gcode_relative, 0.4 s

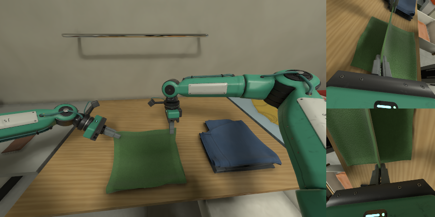R 511 -86 878, -24 0 -97, 97 0 -24, 3. L 507 167 880, -1 -79 -62, -98 -12 17, 3. Base. Head -6 34. Camera 142 -8 1269, 82 -8 -57, -10 -99 0

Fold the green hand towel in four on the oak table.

T1 G91 G1 X8.7 Y-0.8 Z-7.8 A0.2 B1.3 C0.0 S3.9
T2 G91 G1 X7.4 Y-0.8 Z-7.7 A0.5 B0.7 C0.7 S4.0
